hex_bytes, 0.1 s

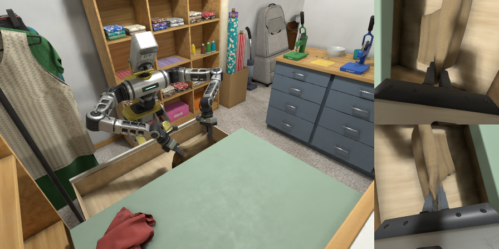R -90 792 863, 57 82 7, 58 -33 -75, 8. L 83 789 994, 6 93 -37, -58 34 75, 11. Base. Camera 1523, -4 57 82, 100 7 0

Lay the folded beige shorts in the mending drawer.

7E47648318767FB842EE07F58A083C76F7F87EAF1A800800800
